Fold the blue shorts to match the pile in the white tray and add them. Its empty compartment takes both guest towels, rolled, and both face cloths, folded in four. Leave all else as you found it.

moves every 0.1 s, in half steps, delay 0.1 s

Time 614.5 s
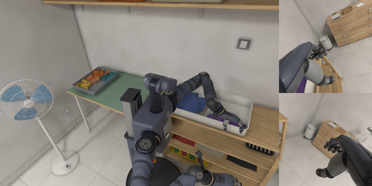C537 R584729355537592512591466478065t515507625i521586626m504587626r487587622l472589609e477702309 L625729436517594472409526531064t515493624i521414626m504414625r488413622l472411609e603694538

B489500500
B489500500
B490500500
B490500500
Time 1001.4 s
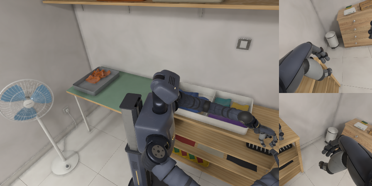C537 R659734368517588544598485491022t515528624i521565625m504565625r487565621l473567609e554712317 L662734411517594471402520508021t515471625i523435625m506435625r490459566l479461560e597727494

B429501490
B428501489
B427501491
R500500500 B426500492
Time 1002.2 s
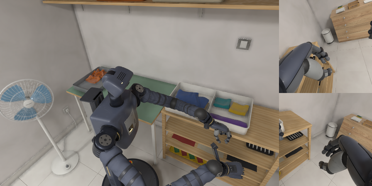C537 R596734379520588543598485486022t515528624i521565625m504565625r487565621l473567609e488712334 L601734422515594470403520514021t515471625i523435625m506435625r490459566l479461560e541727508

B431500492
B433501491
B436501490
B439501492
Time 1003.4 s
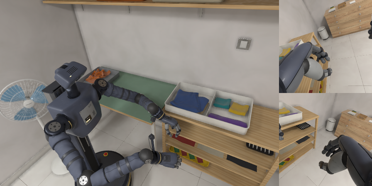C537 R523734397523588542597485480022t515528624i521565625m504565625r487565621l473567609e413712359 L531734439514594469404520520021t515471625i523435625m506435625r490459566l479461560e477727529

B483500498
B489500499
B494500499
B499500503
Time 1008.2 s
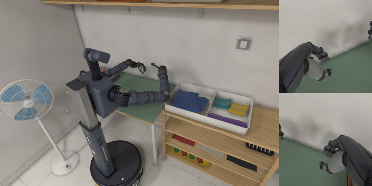C537 R525734628468588535551485585022t515528624i521565625m504565625r487565621l473567609e524712511 L487734649533594503450520416021t515471625i523435625m506435625r490459566l479461560e384727627

R500500500
R500500500 E507500
E528500
E560500
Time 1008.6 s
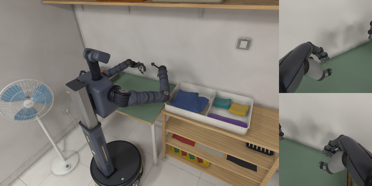C537 R525735628468588535551485585022t515528624i521565625m504565625r487565621l473567609e524712511 L487734649533594503450520416021t515471625i523435625m506435625r490459566l479461560e384727627

E593500
E617500
E625500
E616500
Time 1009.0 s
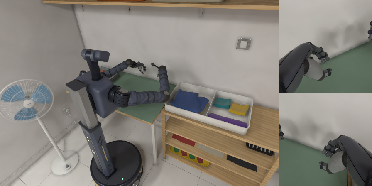C537 R525735628468588535551485585022t515528624i521565625m504565625r487565621l473567609e524712511 L487734649533594503450520416021t515471625i523435625m506435625r490459566l479461560e384727627

E592500
E557500
hold
hold
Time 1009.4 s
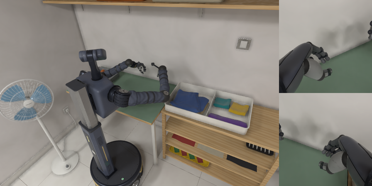C537 R525734628468588535551485585022t515528624i521565625m504565625r487565621l473567609e524712511 L487734649533594503450520416021t515471625i523435625m506435625r490459566l479461560e384727627

hold
hold
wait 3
R500494500e500494500 L500492500e500494500
R500482500e500482500 L500482500e500482500
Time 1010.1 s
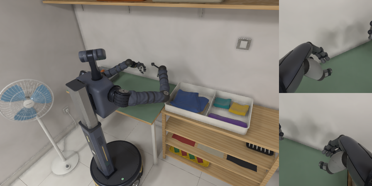C537 R525734628468588535551485585022t515528624i521565625m504565625r487565621l473567609e524712511 L487734649533594503450520416021t515471625i523435625m506435625r490459566l479461560e384727627

R500468500e500468500 L500468500e500468500
R498456500e500460500 L498458498e500460500
R498448500e502454500 L498448498e502454502
R500450500e502456500 L500450500e502456502
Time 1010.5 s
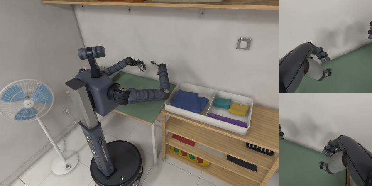C537 R525728628468588535551485585022t515528624i521565625m504565625r487565621l473567609e524705511 L487728649533594503450520416021t515471625i523435625m506435625r490459566l479461560e384721627

R500456500e500460500 L500456500e502460500
R500462500e500462500 L500464500e500462498
R500462500e500460500 L500462500e500460500
R500460498e500460500 L500460500e500460500
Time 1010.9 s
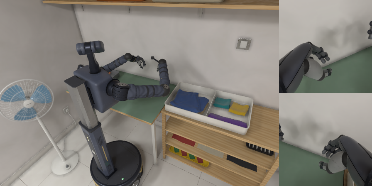C537 R525717628468588535551485585022t515528624i521565625m504565625r487565621l473567609e524694512 L487717649533594503450520416021t515471625i523435625m506435625r490459566l479461560e385710627

R500458498e500460500 L500458500e500458500
R500458500e500458500 L500458500e500458500
R500460500e500458500 L500460500e500460500
R500462500e500460500 L500462500e500460500
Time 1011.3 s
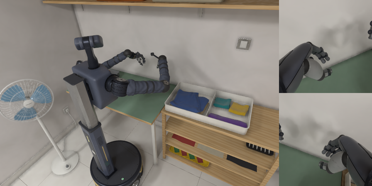C537 R525708628468588535551485585022t515528624i521565625m504565625r487565621l473567609e525685512 L487708649533594503450520416021t515471625i523435625m506435625r490459566l479461560e385701627

R500460500e500462500 L500462500e500460500
R500462500e500462500 L500462500e500462500
R498462500e500462500 L500460500e500462500
R500462500e500462500 L500462500e500462498
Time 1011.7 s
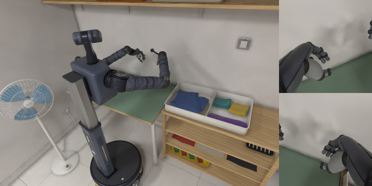C537 R525701628468588535551485585022t515528624i521565625m504565625r487565621l473567609e524679512 L487701649533594503450520416021t515471625i523435625m506435625r490459566l479461560e385694627

R500470500e498464498 L500470500e496464497
R500484500e498476498 L498484498e496476497
hold
R500500500 L500500500
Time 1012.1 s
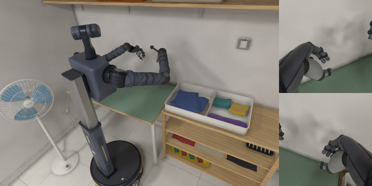C537 R525694628468588535551485585022t515528624i521565625m504565625r487565621l473567609e524671511 L487694649533594503450520416021t515471625i523435625m506435625r490459566l479461560e384687627

hold
hold
hold
Lt500501500i500499500
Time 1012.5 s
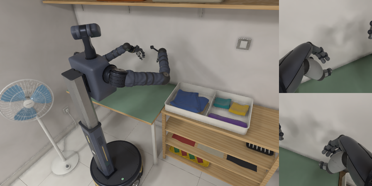C537 R525695628468588535551485585022t515528624i521565625m504565625r487565621l473567609e524672511 L487695649533594503450520416021t515471625i523435625m506435625r490459566l479461560e384687627

Lt500508501i500490502m500495501r500501504l500501501
Lt499522502i499478503m500481503r499501522l502504511
Lt500534500i498467500m499468502r497478548l499493535
Lt500532497i498470496m498467499r496444550l495462547
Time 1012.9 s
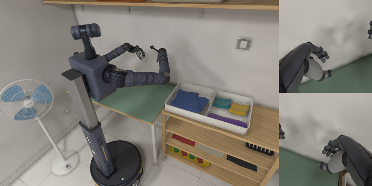C537 R525695628468588535551485585022t515528624i521565625m504565625r487565621l473567609e524672511 L487694649533594503450520416038t515480626i523424628m506428627r490461573l479463563e384687627

Lm498477497r498440531l489436530
Lr500457508l493446508
Lr501481499l499474496
Lr500491499l502491497
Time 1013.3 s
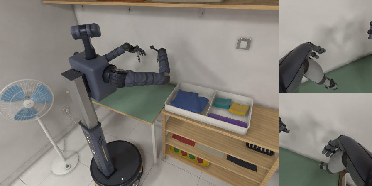C537 R525695628468588535551485585022t515528624i521565625m504565625r487565621l473567609e524672511 L487694649533594503450520416096t515511623i521399626m504395625r487402623l471407607e384687627

Lt500501500r500496499l501495498
Ll500495497
hold
Ll500498499
